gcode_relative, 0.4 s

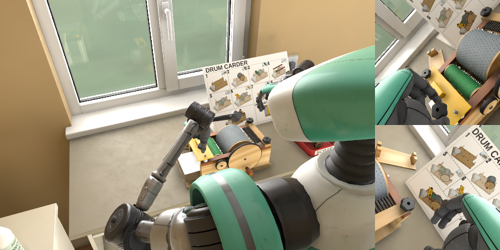R 597 -236 1013, -1 0 -100, 90 44 -1, 36, tips 15 22 125, 24 72 125, 6 73 125, -10 40 66, -21 39 60. L 477 84 1025, -1 1 -100, -97 25 1, 11, tips 15 -29 124, 15 -66 125, 6 -45 63, -10 -43 56, -22 -41 51. Base. Camera -215 331 1655, 77 -22 -59, -31 -95 -5

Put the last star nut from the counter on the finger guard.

T1 G91 G1 X0.0 Y0.0 Z0.0 A0.0 B0.0 C0.0 S36.0
T2 G91 G1 X-0.7 Y-0.9 Z-5.8 A-0.1 B0.1 C-0.4 S0.0
